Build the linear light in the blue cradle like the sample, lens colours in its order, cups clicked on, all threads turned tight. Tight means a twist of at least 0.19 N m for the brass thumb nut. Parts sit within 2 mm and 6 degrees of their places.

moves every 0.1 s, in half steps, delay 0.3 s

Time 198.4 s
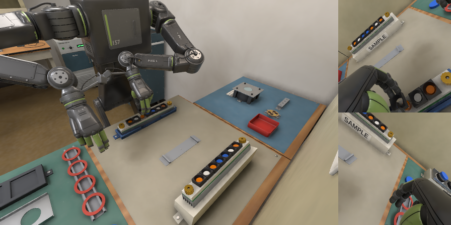C538 R443605343501600500565499424040t515519624i523574626m507574626r490540566l478539559e355530352 L469613399501600500434501575024t514473624i523434625m506434626r490457556l478459551e527569435

hold
hold
hold
R503498505
hold
hold
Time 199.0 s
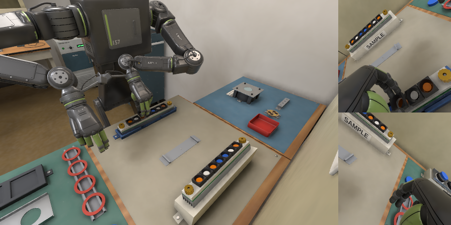C538 R443605343501600500565499424040t515519624i523574626m507574626r490540566l478539559e354530352 L469615399501600500434500575024t514473624i523434625m506434626r490457556l478459551e526570436

hold
L503506500501504498500
L503512497501506498500
L501516498
L502516501
L500514503t502471490m500516493
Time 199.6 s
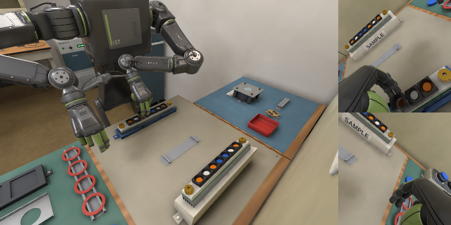C538 R443605343501600500565499424040t515519624i523574626m507574626r490540566l478539559e355530352 L469616399501600500435500576024t514473624i523434625m506434626r490457556l478459551e527569436

L500514506500498500500
L499518507500496500500
L499524507
L501528508503498500500t504470489m499515494
L501530508503498500500
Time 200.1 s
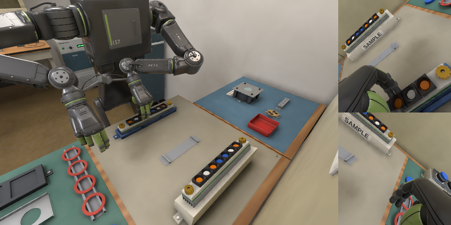C538 R443605343501600500565499424040t515519624i523574626m507574626r490540566l478539559e355530352 L469619398501600500436501577024t514474624i523435625m507435625r490457556l478459551e527570437

L501530508503498500500
hold
hold
L501514508504504501500
L501502508504506501500
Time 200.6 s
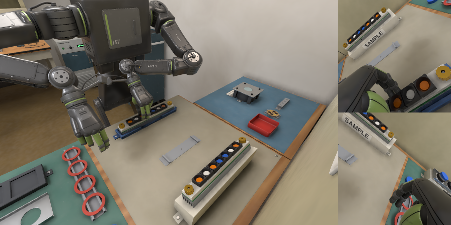C538 R443605343501600500565499424040t515519624i523574626m507574626r490540566l478539559e355530352 L469620398502600499434502575024t513474624i523435625m507435624r490457556l478459551e526572437

L501500508
L501496511
hold
L501496508t502477493i499511497m499512496
Lt500492498i499504499m499504498
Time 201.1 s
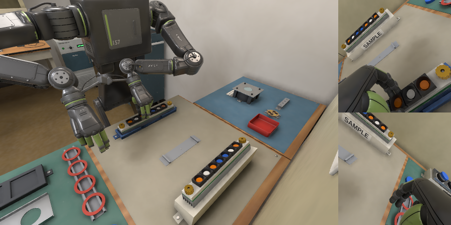C538 R443605343501600500565499424040t515519624i523574626m507574626r490540566l478539559e355530352 L469620398501600500436501577024t514474624i523435625m507435625r490457556l478459551e527571437

Lt500502500i500499500m500499500
Lt500504500i499498500m500498500
Lt500505500i500496500m500496500
Lt500507500i500493499m500493499r500500503l500500503
Lt500504500i500493499m499493499r500501504l500501503
Li500497500m499497500r500502507l501502506
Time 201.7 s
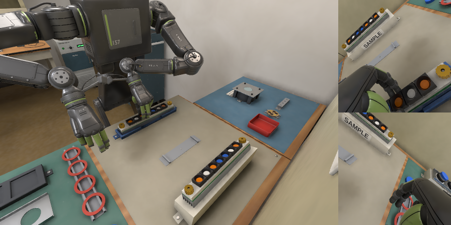C538 R443605343501600500565499424040t515519624i523574626m507574626r490540566l478539559e355530352 L469619399501600500436500577029t515475624i524431626m507431625r490457556l478459551e527571437

Ll500501504
L500496500r500500503l500500503
L500494503r500500502l500500502e501492493
L500486503r500500502
L500478503
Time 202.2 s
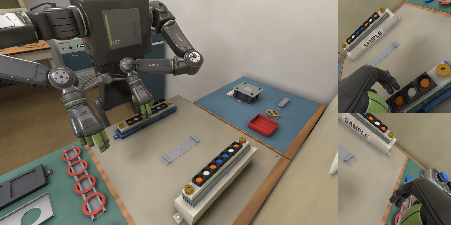C538 R443605343501600500565499424040t515519624i523574626m507574626r490540566l478539559e355530352 L470619399501600501436500577041t515481624i524425625m506425625r490459563l479460556e527571438

L500472503r500501501l500500501
L500472503r500501501
L500482503
hold
Ll501501501
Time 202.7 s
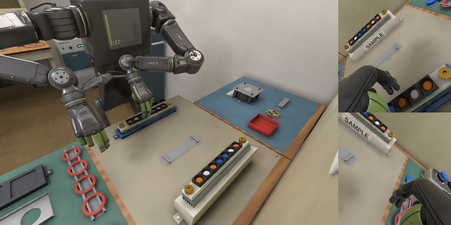C538 R443605343501600500565499424040t515519624i523574626m507574626r490540566l478539559e355531352 L470615399501600501436500577041t515481624i524425625m506425625r490459565l478460558e527569436

hold
L502498501
L515490504
L532482509
L559482514
L582484517e572466551
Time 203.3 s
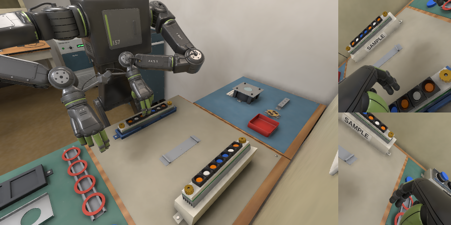C538 R443605343501600500565499424040t515519624i523574626m507574626r490540566l478539559e355531352 L470613399501600501436500577041t515481624i524425625m506425625r490460566l479461560e527569436

L595486520e579458564
L597490522e577458576
L597492522500498500500e569462585
L597492522e561460591
L597492522e553456595
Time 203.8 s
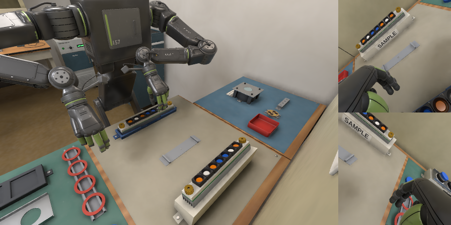C538 R444605343501600500565499424040t515519624i523574626m507574626r490540566l478539559e355530352 L489609403501600501436500577041t515481624i524425625m506425625r490460566l479461560e542562447

L597492522
L597492522500498500500
L598492520
L597492519
L591492519e510464584
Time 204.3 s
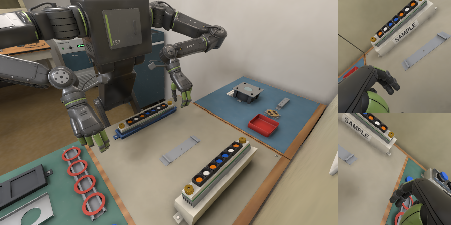C538 R443605343501600500565499424040t515519624i523574626m507574626r490540566l478539559e355530352 L515607409501600501435500576041t515481624i524425625m506425625r490460566l479461560e558550472

L571494515e505468559
L548496512
L523496507
L507498504498498499500
hold
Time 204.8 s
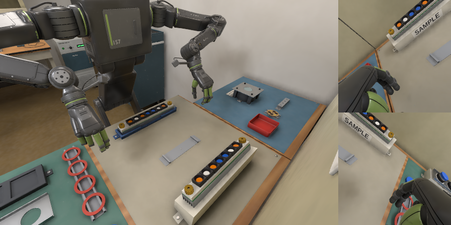C538 R444605343501600500565499424040t515519624i523574626m507574626r490540566l478539559e355530352 L538606413500600501435500576041t515481624i524425625m506425625r490460566l479461560e562541495

hold
hold
L499498502
hold
hold
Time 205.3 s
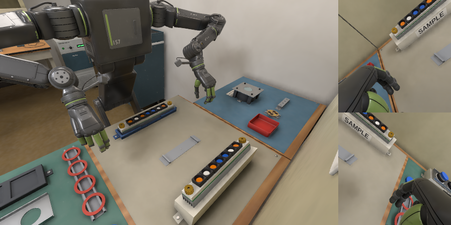C538 R443605343501600500565499424040t515519624i523574626m507574626r490540566l478539559e355530352 L540606414501600500434500575041t515481624i524425625m506425625r490460566l479461560e562540498

hold
L499498502
hold
hold
hold
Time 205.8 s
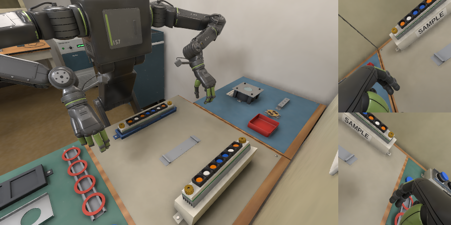C538 R444605343501600500565499424040t515519624i523574626m507574626r490540566l478539559e355530352 L540606414501600500434500575041t515481624i524425625m506425625r490460566l479461560e562540498

done
